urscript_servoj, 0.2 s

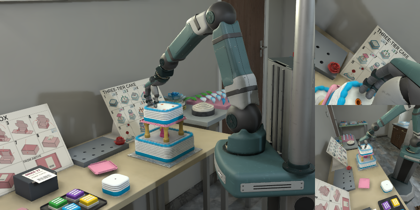R joints 57 12 113 15 -3, 363 -448 1000, 0 -6 -100, 58 -82 5, 22, tips 15 28 125, 24 65 125, 6 66 125. Torso joints 570. Base. Camera 332 1171 1413, 1 -97 -25, -100 1 -5
servoj([1.0005, 0.2074, 1.9790, 0.2605, -0.0572])
rq_move(197)
set_thumb([0.015, 0.028, 0.125])
set_index([0.024, 0.065, 0.125])
set_middle([0.006, 0.066, 0.125])
set_torso([0.570])
set_base([0.000, 0.000, 0.0000])

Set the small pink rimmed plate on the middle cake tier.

servoj([1.0003, 0.2060, 1.9778, 0.2630, -0.0571])
rq_move(199)
set_thumb([0.015, 0.028, 0.124])
set_middle([0.006, 0.065, 0.126])
set_base([0.000, 0.000, 0.0003])
